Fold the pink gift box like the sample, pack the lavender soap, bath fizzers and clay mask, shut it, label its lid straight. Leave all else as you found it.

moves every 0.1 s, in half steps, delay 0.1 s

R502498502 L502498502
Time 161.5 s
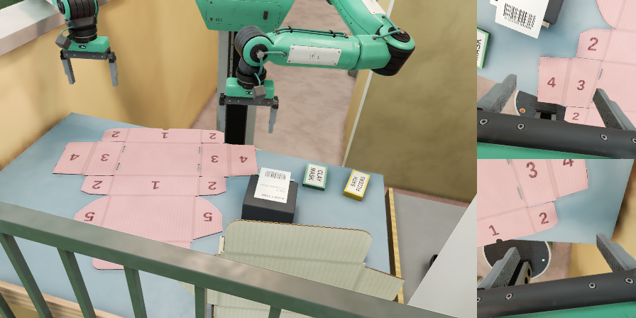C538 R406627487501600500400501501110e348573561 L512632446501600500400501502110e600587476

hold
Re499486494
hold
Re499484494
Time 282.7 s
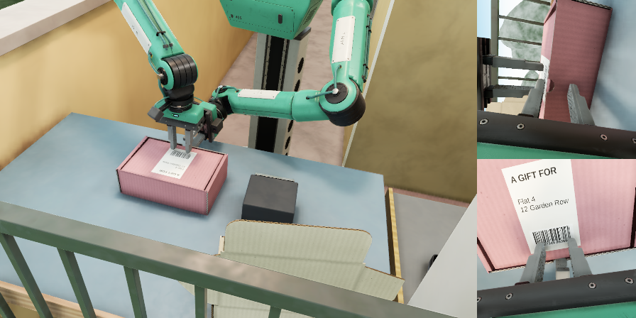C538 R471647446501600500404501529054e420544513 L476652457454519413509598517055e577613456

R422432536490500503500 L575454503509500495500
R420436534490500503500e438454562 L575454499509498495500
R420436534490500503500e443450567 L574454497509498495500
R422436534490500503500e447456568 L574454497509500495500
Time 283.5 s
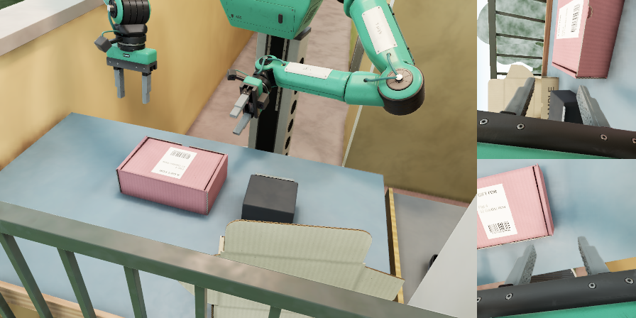C538 R438620460496599484404501529060e397525542 L508633456456535417516594531060e608598450

hold
hold
R500498502
hold
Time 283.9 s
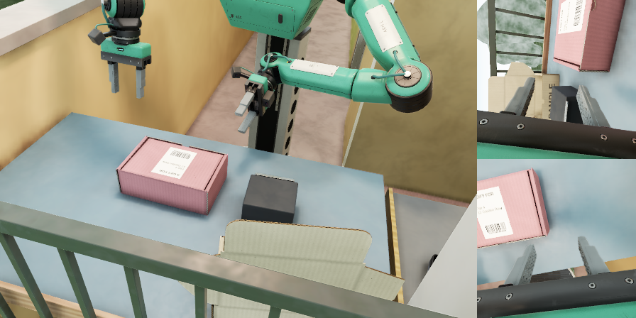C538 R438619460496599484404501529060e397525542 L508634455456535417516594531060e608598450

L501498504
hold
hold
hold
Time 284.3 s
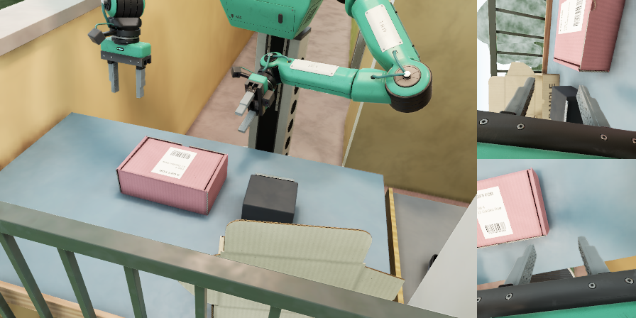C538 R438619460496599484404501529060e397525542 L508633456456534417516594531060e608598450

hold
hold
hold
hold
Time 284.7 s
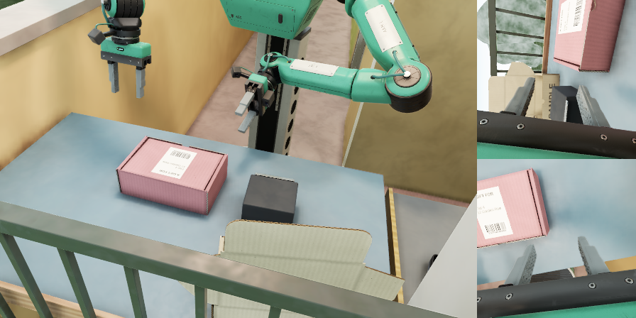C538 R438619460496599484404501529060e397525542 L508633456456534417516594531060e608598450

hold
hold
hold
hold
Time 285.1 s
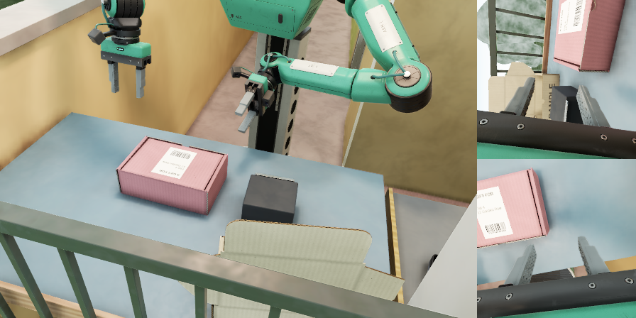C538 R438619460496599484404501529060e397525542 L508633456456534417516594531060e608598450

done
